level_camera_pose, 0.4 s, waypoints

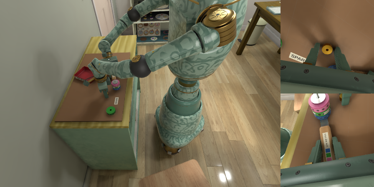R -226 700 802, 22 71 -67, -95 0 -31, 27. L -253 706 643, 0 100 0, -27 0 96, 38. Base. Camera 728, -4 74 67, 100 6 0
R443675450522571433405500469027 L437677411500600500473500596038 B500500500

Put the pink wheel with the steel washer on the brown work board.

R443675450522571433405500469000 L436670411489599501482497598038
